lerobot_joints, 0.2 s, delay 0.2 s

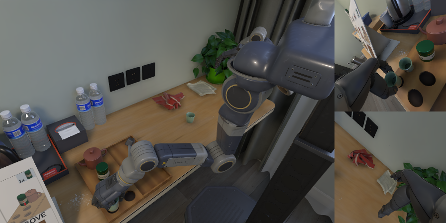R joints 82 43 -66 129 44 -97 17, 394 -294 983, 0 0 -100, 100 0 0, 96, tips 15 -12 123, 21 106 124, 4 106 125, -13 107 122, -28 104 102. L joints 3 7 61 106 -2 -73 -6, 286 538 816, 0 -1 -100, -50 -87 1, 37, tips 15 -19 124, 24 -71 125, 6 -72 125, -10 -42 56, -22 -41 51. Torso joints 586. Base. Camera -76 690 1472, 53 -59 -61, -72 -69 4
{"right_j1.pos": 82.4, "right_j2.pos": 43.3, "right_j3.pos": -66.4, "right_j4.pos": 128.8, "right_j5.pos": 44.0, "right_j6.pos": -97.3, "right_j7.pos": 17.4, "right_grip.pos": 100, "right_thumb_x.pos": 15.0, "right_thumb_y.pos": -12.0, "right_thumb_z.pos": 123.1, "right_index_x.pos": 21.1, "right_index_y.pos": 105.6, "right_index_z.pos": 124.2, "right_middle_x.pos": 3.9, "right_middle_y.pos": 106.3, "right_middle_z.pos": 125.3, "right_ring_x.pos": -12.5, "right_ring_y.pos": 106.7, "right_ring_z.pos": 121.6, "right_little_x.pos": -28.2, "right_little_y.pos": 104.3, "right_little_z.pos": 102.2, "left_j1.pos": 3.0, "left_j2.pos": 6.6, "left_j3.pos": 61.3, "left_j4.pos": 106.0, "left_j5.pos": -2.2, "left_j6.pos": -72.6, "left_j7.pos": -5.8, "left_grip.pos": 39, "left_thumb_x.pos": 14.8, "left_thumb_y.pos": -19.3, "left_thumb_z.pos": 124.2, "left_index_x.pos": 23.8, "left_index_y.pos": -71.4, "left_index_z.pos": 125.1, "left_middle_x.pos": 5.9, "left_middle_y.pos": -71.8, "left_middle_z.pos": 125.0, "left_ring_x.pos": -10.5, "left_ring_y.pos": -42.5, "left_ring_z.pos": 56.0, "left_little_x.pos": -22.2, "left_little_y.pos": -41.5, "left_little_z.pos": 50.8, "t1.pos": 585.6, "forward.pos": 0.0, "left.pos": 0.0, "turn_left.pos": 0.0}

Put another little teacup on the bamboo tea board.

{"right_j1.pos": 82.4, "right_j2.pos": 43.3, "right_j3.pos": -66.4, "right_j4.pos": 128.9, "right_j5.pos": 44.0, "right_j6.pos": -97.3, "right_j7.pos": 17.4, "right_grip.pos": 100, "right_thumb_x.pos": 14.9, "right_thumb_y.pos": -12.0, "right_thumb_z.pos": 123.1, "right_index_x.pos": 21.1, "right_index_y.pos": 105.6, "right_index_z.pos": 124.3, "right_middle_x.pos": 3.9, "right_middle_y.pos": 106.3, "right_middle_z.pos": 125.3, "right_ring_x.pos": -12.6, "right_ring_y.pos": 106.7, "right_ring_z.pos": 121.6, "right_little_x.pos": -28.2, "right_little_y.pos": 104.3, "right_little_z.pos": 102.2, "left_j1.pos": 2.2, "left_j2.pos": 5.2, "left_j3.pos": 60.9, "left_j4.pos": 104.0, "left_j5.pos": -1.9, "left_j6.pos": -69.9, "left_j7.pos": -4.2, "left_grip.pos": 24, "left_thumb_x.pos": 17.7, "left_thumb_y.pos": -48.3, "left_thumb_z.pos": 116.2, "left_index_x.pos": 21.8, "left_index_y.pos": -56.2, "left_index_z.pos": 121.3, "left_middle_x.pos": 6.0, "left_middle_y.pos": -57.5, "left_middle_z.pos": 120.1, "left_ring_x.pos": -10.7, "left_ring_y.pos": -42.7, "left_ring_z.pos": 55.9, "left_little_x.pos": -21.7, "left_little_y.pos": -41.5, "left_little_z.pos": 51.1, "t1.pos": 585.6, "forward.pos": 0.0, "left.pos": 0.1, "turn_left.pos": 0.0}
